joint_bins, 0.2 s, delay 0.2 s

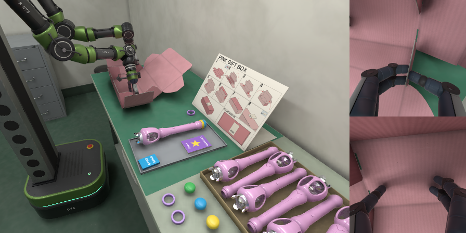R joints -27 18 61 -37 -94 -66, 514 -74 17, 0 0 -100, -10 100 0, 94, tips 0 -55 145, 12 61 146, -12 53 145. L joints -2 13 79 -26 -90 -79, 572 216 76, 15 -24 -96, -9 96 -26, 0, tips 0 8 128, 12 -5 130, -12 -6 129. Torso joints 689. Base. Camera 414 -1163 628, 25 77 -58, 95 -30 0

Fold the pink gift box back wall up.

128 128 128 128 128 128 160 128 128 128 128 128 128 128 128 128 125 113 141 125 134 137 0 128 128 128 128 128 128 128 128 128 128 128 128 128
